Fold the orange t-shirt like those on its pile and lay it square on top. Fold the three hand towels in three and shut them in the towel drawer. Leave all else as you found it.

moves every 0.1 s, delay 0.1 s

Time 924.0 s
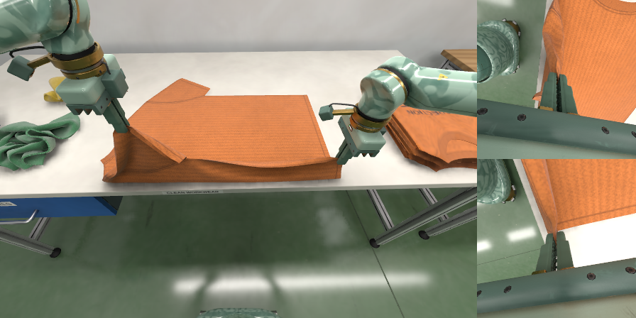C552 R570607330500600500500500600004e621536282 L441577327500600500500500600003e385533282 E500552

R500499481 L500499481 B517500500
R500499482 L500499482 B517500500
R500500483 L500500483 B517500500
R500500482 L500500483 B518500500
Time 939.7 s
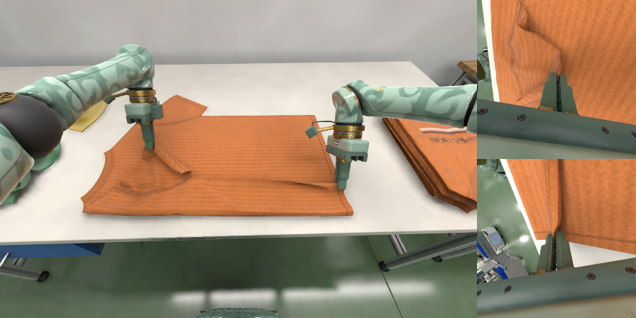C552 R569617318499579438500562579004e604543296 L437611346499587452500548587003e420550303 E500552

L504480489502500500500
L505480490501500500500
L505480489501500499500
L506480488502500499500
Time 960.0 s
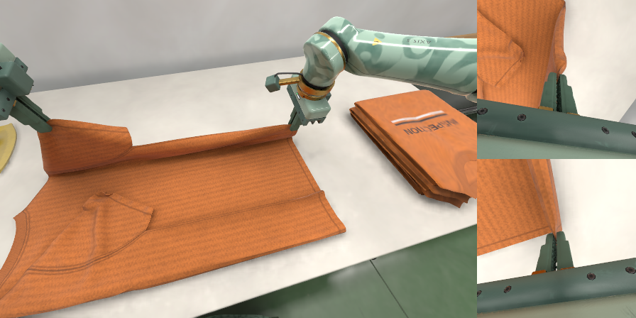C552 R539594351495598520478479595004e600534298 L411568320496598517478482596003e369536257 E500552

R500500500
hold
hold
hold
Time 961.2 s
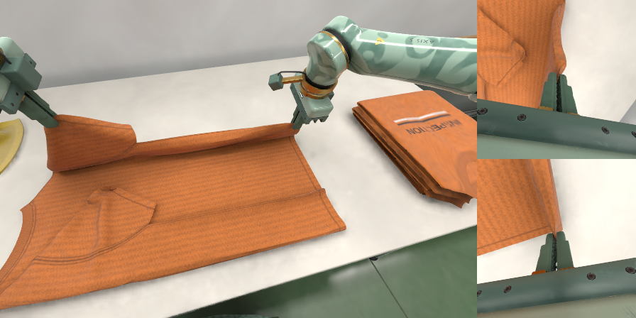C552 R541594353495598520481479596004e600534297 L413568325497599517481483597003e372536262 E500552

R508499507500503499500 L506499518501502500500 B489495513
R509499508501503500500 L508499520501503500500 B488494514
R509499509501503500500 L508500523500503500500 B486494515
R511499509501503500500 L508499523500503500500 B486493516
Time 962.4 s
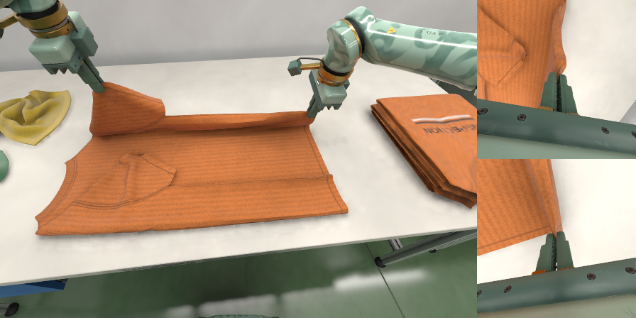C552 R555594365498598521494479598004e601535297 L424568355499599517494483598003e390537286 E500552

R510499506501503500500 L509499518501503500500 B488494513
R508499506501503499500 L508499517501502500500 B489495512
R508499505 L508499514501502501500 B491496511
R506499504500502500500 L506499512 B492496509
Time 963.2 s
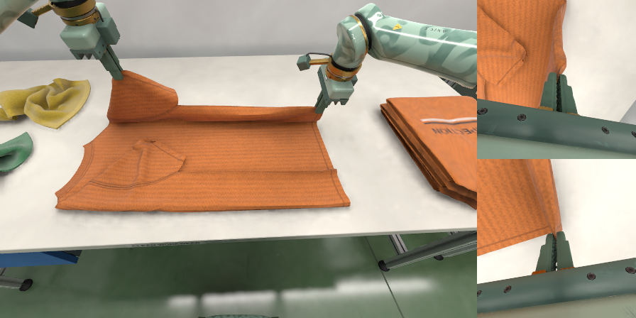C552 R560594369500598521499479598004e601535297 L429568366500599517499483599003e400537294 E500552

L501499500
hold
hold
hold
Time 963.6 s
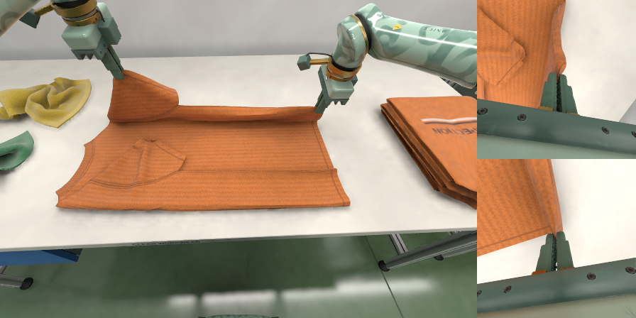C552 R560594369500598521500479598004e600535297 L429568366500598518500482598003e400537294 E500552

hold
hold
hold
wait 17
R500498492502500500500 L500496483502500500500
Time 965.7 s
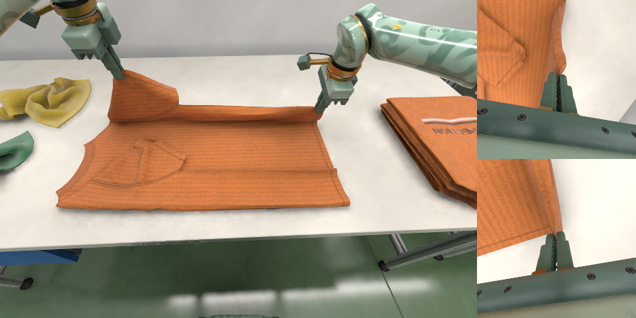C552 R560594369500598521500479598004e600535297 L429568366500598518499482598003e400537294 E500552

R500497486505500500500 L499494467503500500500
R501497485506500500500 L499497464504500500500
R500500488505500500500 L500502471503500499500
R500503491504500500500 L500506477503500500500
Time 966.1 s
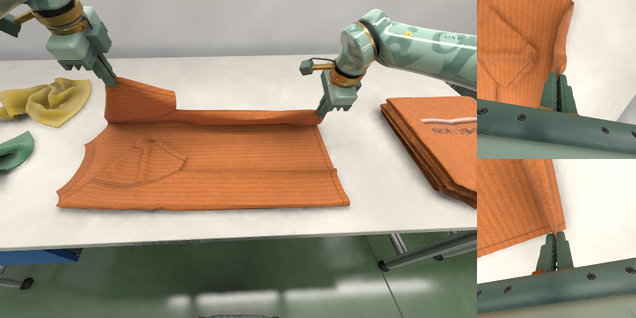C552 R560594364500596528499472596004e607535294 L429567354500597524499476597003e389538286 E500552

R500502491505500500500 L500507478503500500500
R501501490505500500500 L500508477503500500500
R500502491505500500500 L500509478503500500500
R500503492505500500500 L500511479504500500500
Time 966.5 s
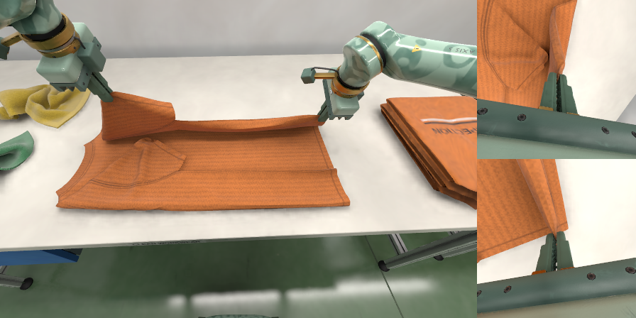C552 R560595360500594534499466594004e611536290 L429571344499596528499472596003e382540279 E500552

R500503492505500500500 L500511480504500499500
R501503491505500500500 L500512480504500499500
R500503491505500500500 L500513481503500500500
R500504492505500500500 L501514482503500500500
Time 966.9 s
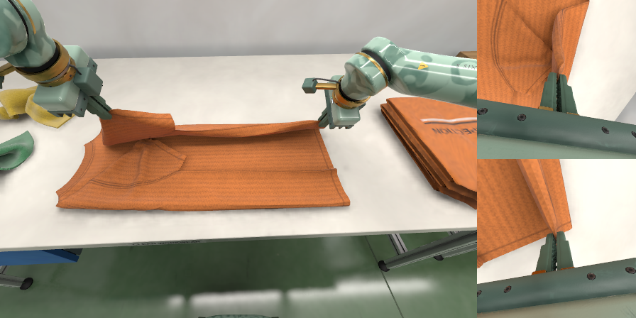C552 R560596356500591541499459591004e615538287 L429576336500594534499466594003e377543271 E500552

R500504493505500500500 L500515483504500500500
R501504493506500500500 L500516483504500500500
R500504493506500500500 L500517484504501500500
R500505493505500500500 L501518485504501500500
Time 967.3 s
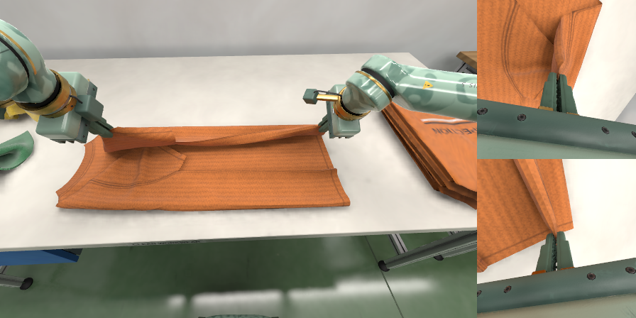C552 R560598354500587549499451587004e618539284 L430583329500592540500460592003e373546264 E500552

R500506494505500500500 L500518487504500500500
R500506494505500500500 L500518488504500500500
R500505494506500500500 L500519488504500500500
R500505494506500500500 L500520489504500499500
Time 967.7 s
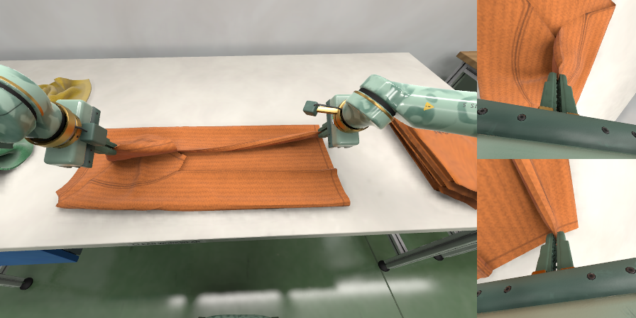C552 R560601351500584555499445584004e620542282 L430592324499589545500455589003e371549258 E500552

R500506495505500500500 L501520491504500499500
R501506496505500500500 L500520492504500500500
R501506496505500500500 L500519493503500500500
R500504497 L500512496502500500500
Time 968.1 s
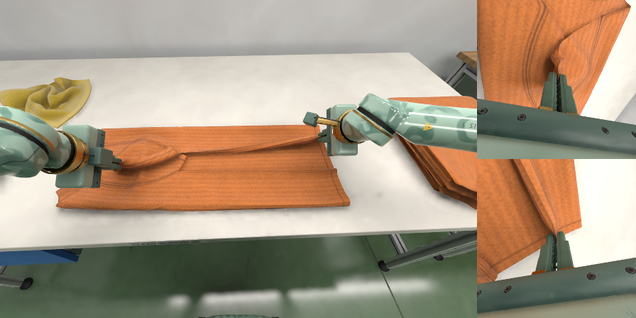C552 R561604349500579561499439579004e622544280 L430600321500587549500451587003e369551254 E500552

L500504498
hold
hold
L500499500
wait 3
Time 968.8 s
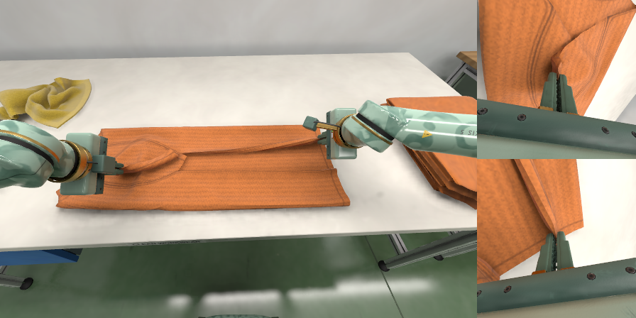C552 R561604349500579561499439579004e622545280 L430602320500587550500450587003e369552253 E500552

R500499499501500500524 L500499500500500500529
hold
hold
hold
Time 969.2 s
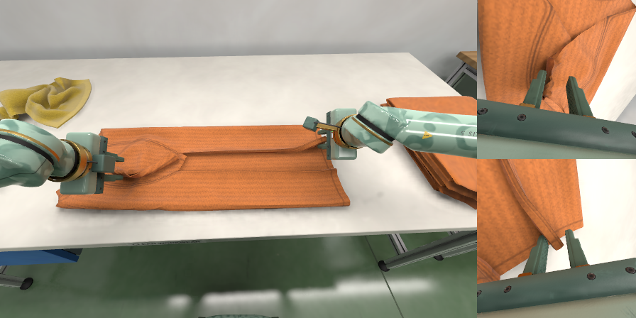C552 R561604349500578562499438578028e622545280 L430601320500587550500450587032e369552254 E500552

hold
hold
hold
hold
R500500499499500500500 L500500498
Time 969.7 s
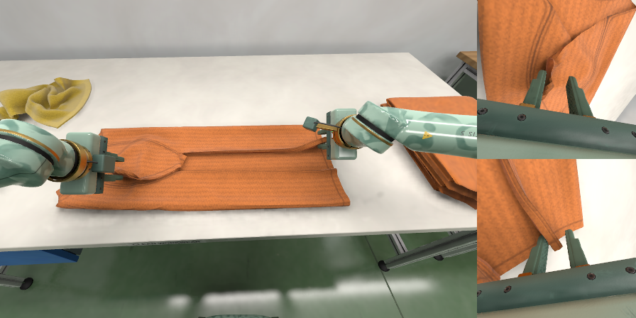C552 R561604349500578562499438578028e622545280 L430601320500587550500450587032e369552254 E500552

R500500494495500500500 L500501494496500500500
R500500489492500500500 L500501489491500500500
R500500487490500500500 L500501486489500500500
R500500486490500500500 L500501485489500500500
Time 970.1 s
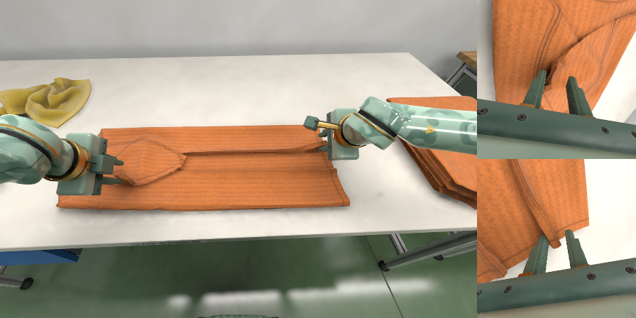C552 R561604345500584554499446584028e622543280 L430602317500591541500459591032e369551254 E500552

R500500486490500500500 L500502485489500500500
R500500486489500500500 L500501485489500500500
R500498485487500500500 L500499484488500501500
R500495483486500500500 L500496483488500501500
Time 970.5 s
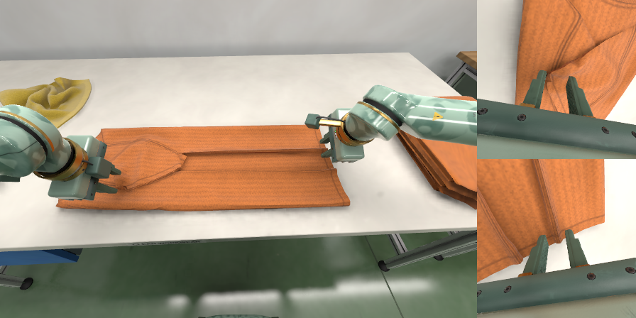C552 R561604339500592539499461592028e621541281 L430602310500597525500475597032e370550256 E500552

R500494482485500500500 L500496482488500500500
R500492483485500500500 L499494483489500500500
R501487489488500500500 L499488489491500500500
R503481494491500500500 L500481494494500500500
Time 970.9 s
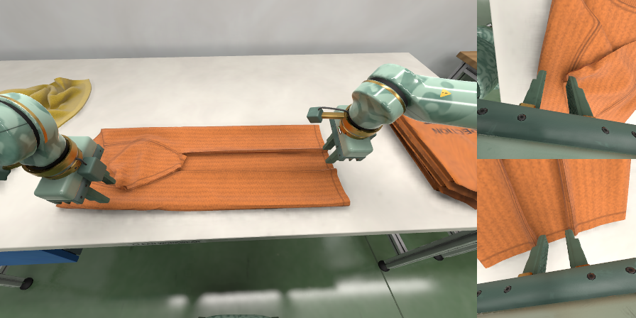C552 R561601333500598520499480598028e620537282 L430599304500599510499490599032e370548257 E500552

R504478497492500500500 L500477497496500500500
R504478498492500500500 L500477497497500501500
R504478498493500500500 L500478497497500501500
R504478498493500499500 L500477497496500500500
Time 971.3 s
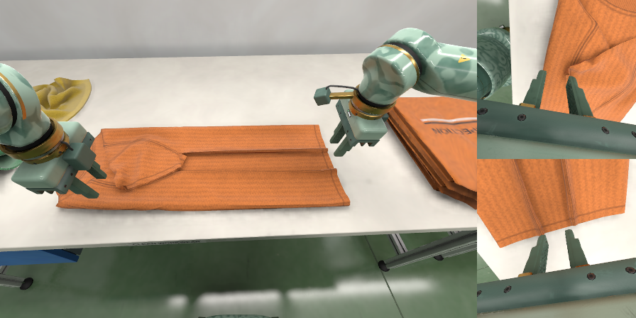C552 R562591332499600509499491600028e619532282 L430589303500600505499495600032e371544259 E500552

R504478497493500499500 L500477497496500500500
R504479498493500500500 L500479498497500500500
R502487499 L500487499498500500500
R501495499 L500495499
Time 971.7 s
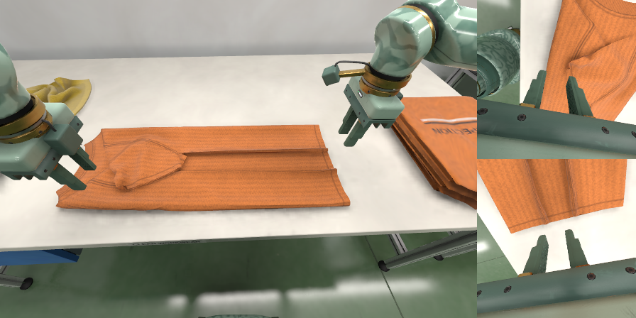C552 R564584331500600500499500600028e618528283 L430581302500600501499499600032e371540261 E500552

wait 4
R500500500
R500501500
hold
hold
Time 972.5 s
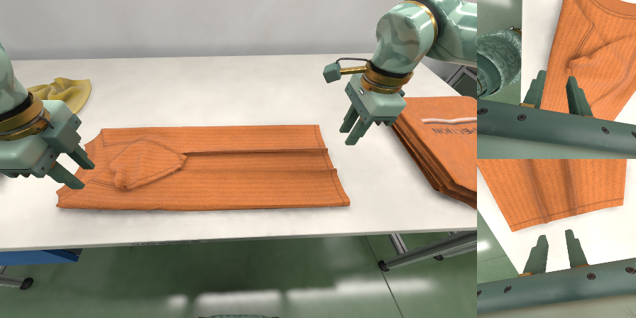C552 R564584331500600500499500600028e618528283 L430581302500600500499500600032e371540261 E500552

hold
B501498502
B504492506
B509483513
B514474520
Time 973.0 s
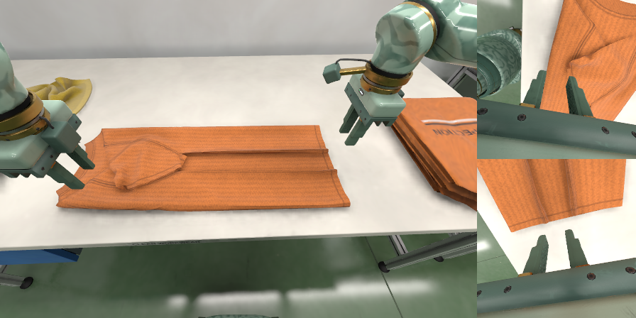C552 R564584331500600500499500600028e619528285 L430581302500600501499499600032e373540261 E500552

B518468525
B521463529
B522460531
B523459532
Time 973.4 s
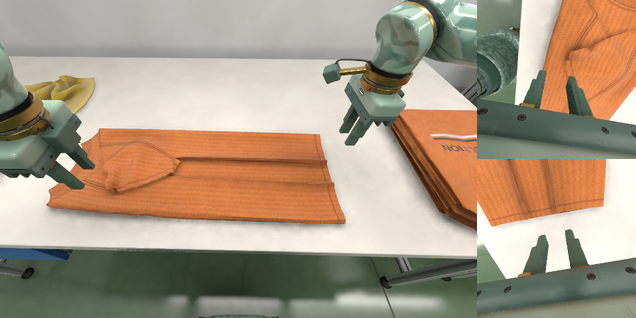C552 R564584331500600500499500600028e619528286 L430581302500600501499499600032e373540261 E500552

B522461530
B520464528
B516471523
B512478517
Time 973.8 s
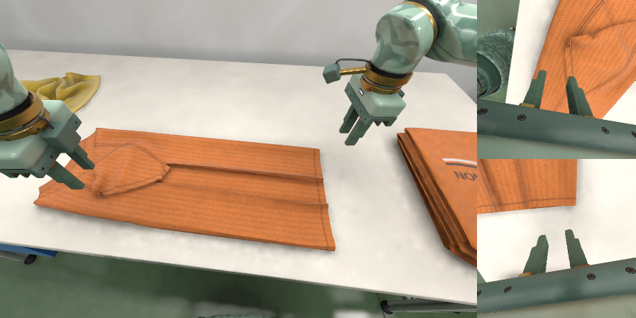C552 R564584331500600500499500600028e618528285 L430581302500600500499500600032e372540261 E500552

B508487510
hold
hold
hold
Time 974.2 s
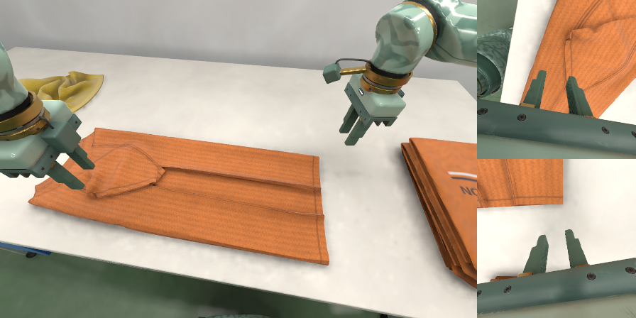C552 R564584331500600500499500600028e618528283 L430581302500600500499500600032e371540261 E500552

hold
hold
hold
hold
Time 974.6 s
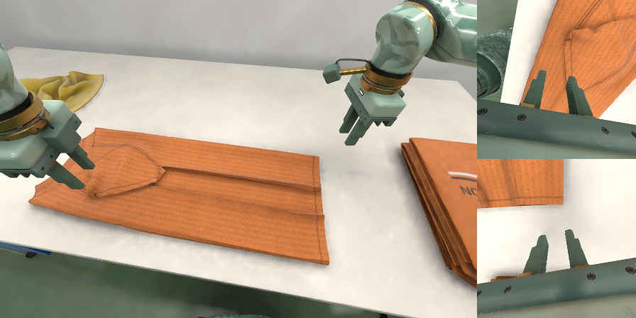C552 R564584331500600500499500600028e618528283 L430581302500600500499500600032e371540261 E500552

hold
R499501499500504500520 L509501498500497500516
R498502499500507500500 L518502496500494500500
R498503499500509501500 L524502495501492500500
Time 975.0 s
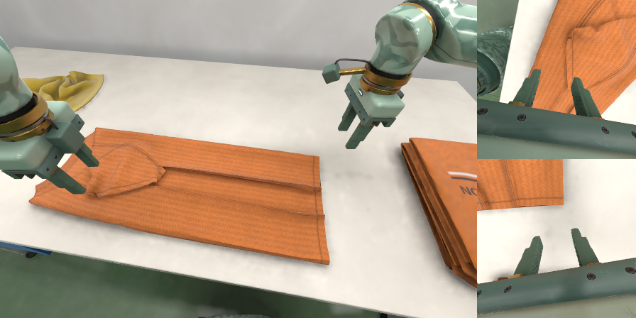C552 R563584331500600500504500600048e618528283 L434582301500600500495500600048e373540264 E500552

R497503499499511501500 L526502495501490500500
R497504498499513500500 L530503494501489500500
R497504498500513500500 L532504493500489500500
R497505498500514501500 L535504493500488500500
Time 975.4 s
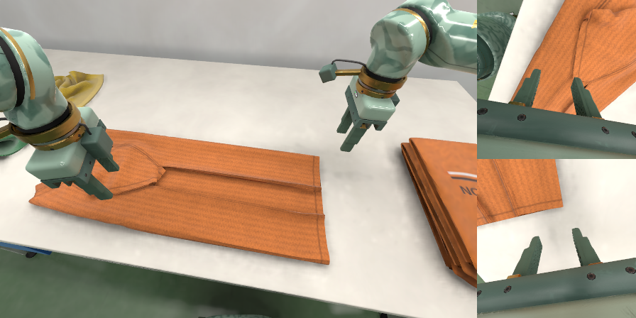C552 R562586331499600500522501598048e618530284 L446583299499600501480498598048e379539274 E500552

R496505498499515501500 L537503492501488500500
R496505498499515501500 L538504492501487500500
R496505498499516501500 L540504492501486500500
R496505498500517501500 L541504492500486500500
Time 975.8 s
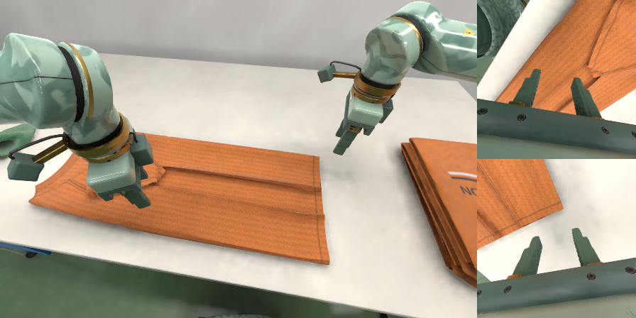C552 R561589330497600499544502590048e617532285 L462585296497600502461497592048e392536288 E500552

R495506497500517501500 L542504491500485500500e543495529
R495506497499517501500 L543504491501485500500
R495506498499518501500 L544505491501485500500
R495506498499518501500 L544504491501485500500
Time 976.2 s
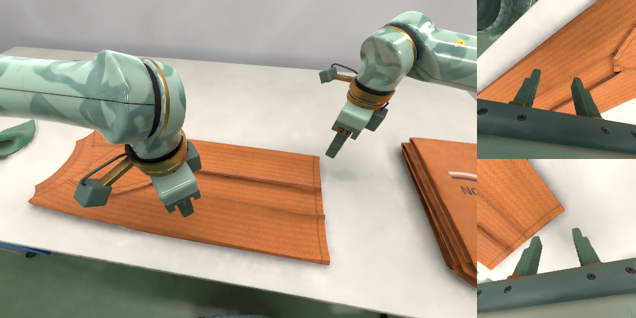C552 R558591329496600499565504576048e617535285 L480587293495600503442495581048e411532299 E500552

R495506497499518501500 L544504491500485499500
R495506498499518501500 L543504491500485499500e547496511
R495506498500519500500 L543504491501485500500e549496508
R495506498500518500500 L542505492501485500500e548495504
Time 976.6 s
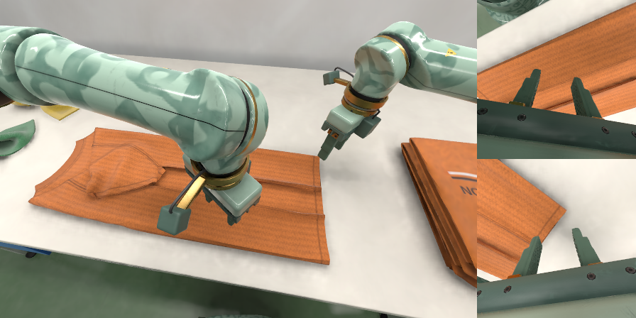C552 R556594329494600499583505555048e617538285 L499589289493600502425493566048e432529305 E500552

R495506498499518501500 L542505492501485499500e546496501
R495506498499518501500 L540504492501486499500e542497499
R495506498499518501500 L538503492500487500500e540498497
R495505498500517501500 L536503493500488500500
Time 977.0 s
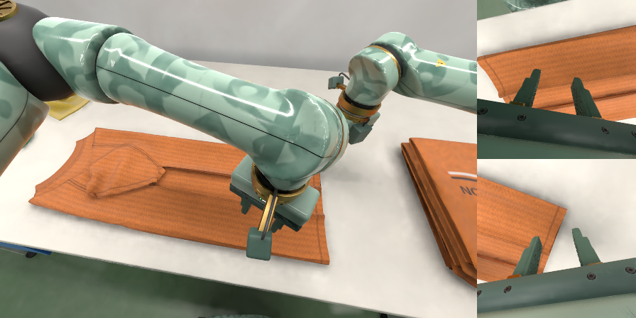C552 R554597328493600499595507531048e616541286 L516591286492600502413492549048e451527305 E500552

R496505498500516501500 L534503493500488499500
R496505498499515501500 L531503494501489499500
R496505498499515501500 L529503494501490500500
R496505498499514501500 L525502495500492500500
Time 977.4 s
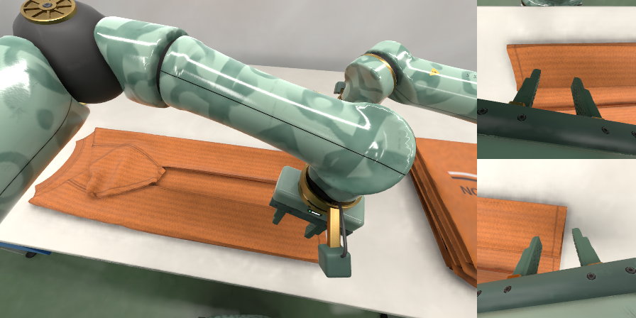C552 R553599327491600500599509508048e616544286 L529593284491600502406491534048e466525301 E500552

R496505498500513500500 L522503496500493499500
R496504499500513500500 L520510497501493499500
R497503499500512501500 L520517498501494500500e519515494
R498503499500510501500 L519521499501494500500
